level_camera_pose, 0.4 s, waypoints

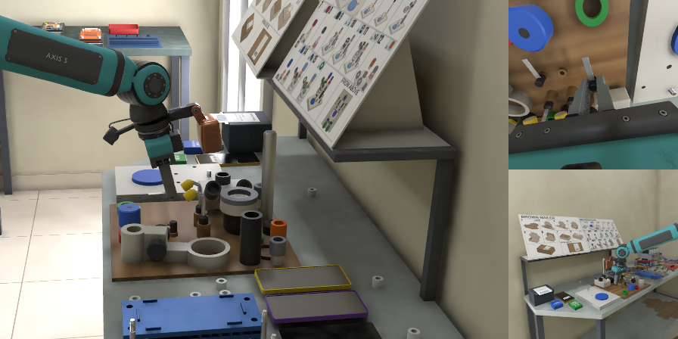R -145 573 1396, 23 97 6, -21 -1 98, 12. Camera 637, 1 35 94, 100 -4 0
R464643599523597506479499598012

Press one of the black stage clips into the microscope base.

R462642639523597505476501597007
